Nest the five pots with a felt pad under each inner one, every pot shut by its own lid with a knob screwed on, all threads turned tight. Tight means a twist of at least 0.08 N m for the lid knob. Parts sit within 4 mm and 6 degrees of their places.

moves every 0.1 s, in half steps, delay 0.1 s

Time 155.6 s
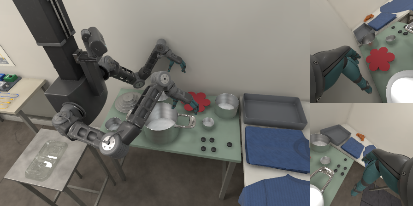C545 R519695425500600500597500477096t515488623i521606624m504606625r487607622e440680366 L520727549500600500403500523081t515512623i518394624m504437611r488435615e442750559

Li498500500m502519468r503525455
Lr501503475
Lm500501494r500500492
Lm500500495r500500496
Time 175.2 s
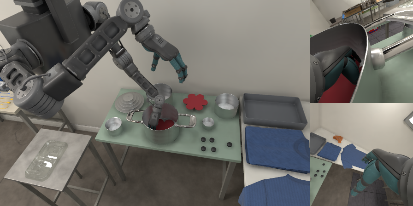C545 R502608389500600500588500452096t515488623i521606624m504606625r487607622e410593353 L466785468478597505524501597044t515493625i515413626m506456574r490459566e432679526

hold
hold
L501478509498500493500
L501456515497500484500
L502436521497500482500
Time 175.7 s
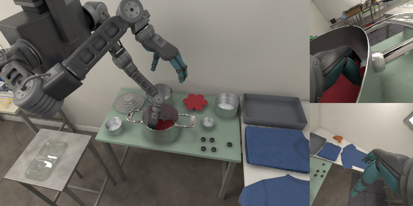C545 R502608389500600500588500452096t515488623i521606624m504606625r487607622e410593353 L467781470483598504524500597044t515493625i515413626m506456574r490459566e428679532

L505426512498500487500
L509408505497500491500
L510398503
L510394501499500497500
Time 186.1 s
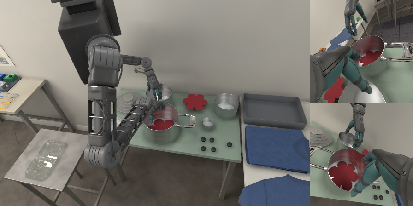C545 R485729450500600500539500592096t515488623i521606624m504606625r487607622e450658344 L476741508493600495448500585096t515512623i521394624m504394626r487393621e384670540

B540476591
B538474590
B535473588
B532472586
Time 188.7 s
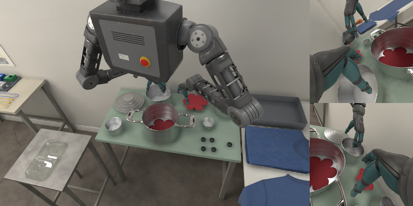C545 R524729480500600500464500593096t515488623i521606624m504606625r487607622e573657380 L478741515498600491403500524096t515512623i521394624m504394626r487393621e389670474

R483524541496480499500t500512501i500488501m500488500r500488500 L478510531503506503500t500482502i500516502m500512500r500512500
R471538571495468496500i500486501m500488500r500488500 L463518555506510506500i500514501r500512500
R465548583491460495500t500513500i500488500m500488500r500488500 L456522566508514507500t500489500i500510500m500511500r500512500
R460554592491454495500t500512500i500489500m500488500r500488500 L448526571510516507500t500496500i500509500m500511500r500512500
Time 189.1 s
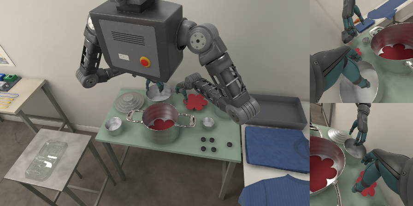C545 R519734489502600497450503586079t515499624i521592626m504594625r488595622e574667396 L473743522495600495404496529073t515496625i521410626m504405626r487405621e387670481

R459554596492452493500t500506500i500498500m500499500r500494500 L446526575510516507500t500495500i500503500m500510500r500505500e493496548
R458554592492454493500t501518500i500491500m500495500r500494500 L448526571510516507500i500502500m500505500r500505500e497496543
R462550586494456494500t500504500i500498500m500499500 L451522566509514505500t500499500i500498500m500500499e498496539
R469540570496464494500t501516498i500490499m500493499 L460518554507512504500t500495500i500503500m500501500r500503500
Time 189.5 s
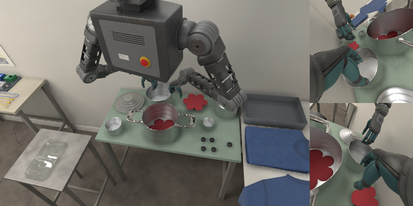C545 R511745507509599493425511565056t515514625i521583626m504587625r488585622e570674424 L462748537489599502409489539060t515490625i521415626m504416626r487414622e386669490

R478528550497474497500t499495500i500501500m500497500 L473514538505508504500t500499500i500499500m500501500
R488516524499486497500 L488508519t500493500i500503500m500503500
R497506510 Lt500501500m500501500
R500500500500500500500t500496500 Lt500496500i500501500m500501500
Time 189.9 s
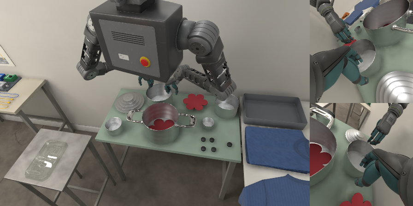C545 R507750516512599493416514552054t515513624i521582626m504583625r488583622e567675435 L457750544488599506411486543055t515487625i521416626m504417625r487416622e386668493

Lt500503500i500501500
L500500500
hold
hold
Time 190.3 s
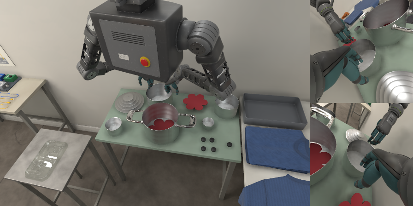C545 R507750516512599493416514552057t515511624i521583626m504583625r488583622e567674435 L457750544488599506411486543056t515488625i521417626m504417625r487416622e386668493

hold
R497526495 L497526503
R496552492 L494552506
R497562491 L491562508
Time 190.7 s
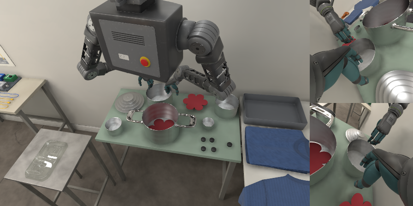C545 R507755515512599492416514552057t515511624i521583626m504583625r488583622e565675435 L456755544488599506411486543056t515489625i521417626m504417625r487416622e387669494

R502550494 L491554510
R508536494 L489540509502500501500
R511522491 L487526508
R514510490 L485512508
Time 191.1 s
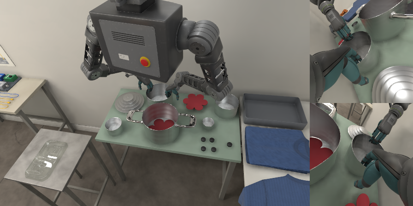C545 R508763514512599493416514552057t515511624i521583626m504583625r488584622e564676435 L454764546487599506411486543057t515489625i521417626m504417625r487416622e390671495

R516506490 L484504510
R515504492 Li500501499
Ri500497500m500497500 L487502506i500503499r500503500
Ri500495500r500495500 Li500505499
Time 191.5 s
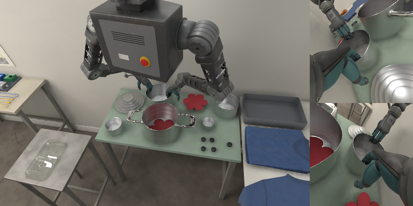C545 R509763513511599493416513552060t515511624i521587626m504586626r488588622e565675434 L453764547488599506411487543060t515489625i521413625m504414626r487413621e390671496

Rm500495499r500494500 Li500506500m500504500r500505500
Ri500494499m500494499r500493500 Li500507500m500505500r500506500
Ri500493499r500492500 Li500508500m500506499r500507500
Ri500492499m500493499 Lr500508500
R512496495i500492500r500491499 L492492506i500509500m500507499
R512482495i500492500m500493499 L492478506i500509500r500509500
R511458493m500493499r500491499 L492456506501500503500i500510500m500507499
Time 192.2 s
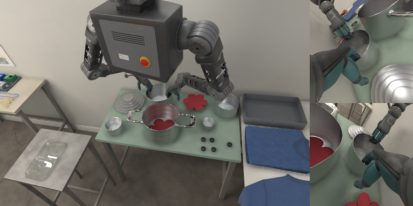C545 R509762513511599493416513552059t515511624i521586625m504585625r488586622e565675434 L453763546488599506411487544060t515489625i521414625m504415625r487413622e389670495

R509434492501504498500i500491500m500492499r500490499 L491432508502502501500r500510500
R509410486500508500500 L492406506502504501500i500511500m500508499e459476497
R507386477498510499500i500490500m500492499r500490499 L494382504502506501500r500510499e456470501
R504370468499512497500m500491499r500489499 L497368501501510503500i500511500m500508499e455466509
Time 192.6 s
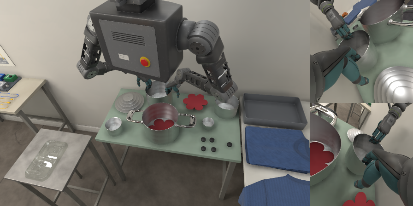C545 R508748511510599493417512554059t515511624i521585625m504585625r488586622e570674429 L453749546488599506412487546059t515489625i521415625m504416625r487415622e382666495

R501364458499516497500i500490500 L500362500501514503500i500512499r501510499e458464518
R495376437499524497500i500490500r500488499 L506372494501522503500m500508499r501510499
R487394410499536497500i500489500m500491499 L516390482500532500500i500512499r501511499
R472426378499548497500 L529422469500544500500i500512499m500508499
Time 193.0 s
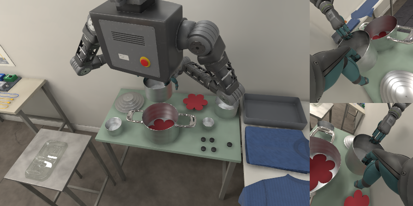C545 R506723502510599492424513564058t515511624i521585626m504584625r488585622e574672418 L456724543489599508419486557058t515489625i521416625m504416625r488415622e376660499

R458460350498560499500i500489499m500491499r500488499 L544456455502556501500i500512499r500510498
R447486338498568499500i500489499 L556480442502564501500i500512499r500510498
R439496338498572499500m501491499 L566492433502568501500r500510498e561532539
R431498348498572499500i500489499r500489498 L569494428502568501500i500512499e572538530
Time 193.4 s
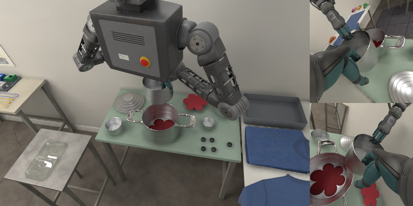C545 R497715474506599488455513589057t515511624i521583626m504583626r487584622e564667388 L466716532493599511448487584057t515489625i521416625m504417625r488416621e384664508

R427498355498570499500m501492498 L574494419503568499500r500510499e583540522
R422498364498570499500r500489498 L575494409503568499500
R419500371498570499500 L579496399503568499500e595532524
R429506393498562499500 L571504409503558499500e588520528
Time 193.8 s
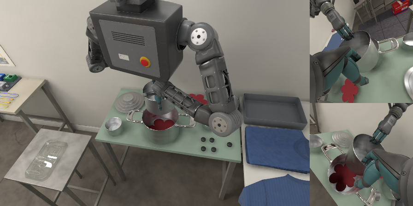C545 R482715448500599487501513599056t515511624i521582625m504582625r487582621e546655365 L482716513499599513493487599057t515489625i521417625m504418625r488417621e401671512

R447518422499546502500m500493499 L552516435503542499500i499511499e567514519
R467522452499526502500m500494499r500491499 L531520468503522499500
R482514471497512501500 L515510492503508499500
L508500507m499506498
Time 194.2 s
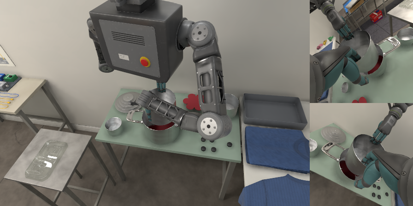C545 R474719437496599488527512595056t515511624i521582625m504582625r487582621e539651361 L490720499502599513519487597057t515489625i521417625m504418625r488416621e410674514

Rr500491499 Lr500511499
Ri499491499m500494499r500492499
Rr500492500 Lm500506499
Rm500495499
